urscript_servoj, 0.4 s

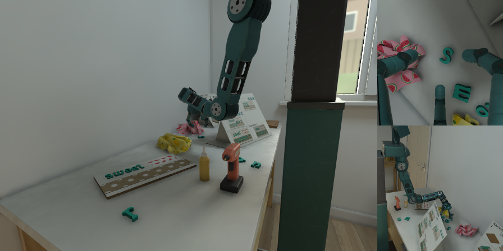R joints 16 11 98 -59 -73 -122, 454 -271 100, 6 -48 -88, -22 85 -48, 75, tips 0 -46 152, 40 23 152, -40 23 152. Torso joints 711. Base. Camera -142 619 287, 60 -78 -19, -80 -61 -3
servoj([0.2832, 0.1945, 1.7056, -1.0367, -1.2733, -2.1368])
rq_move(125)
set_thumb([0.000, -0.046, 0.152])
set_index([0.040, 0.023, 0.152])
set_middle([-0.040, 0.023, 0.152])
set_torso([0.711])
set_base([0.000, 0.000, 0.0000])

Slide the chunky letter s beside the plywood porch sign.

servoj([0.3582, 0.4132, 1.2939, -1.0813, -1.4512, -2.0728])
set_thumb([0.000, -0.045, 0.151])
set_middle([-0.040, 0.023, 0.153])
set_base([0.000, 0.000, 0.0001])
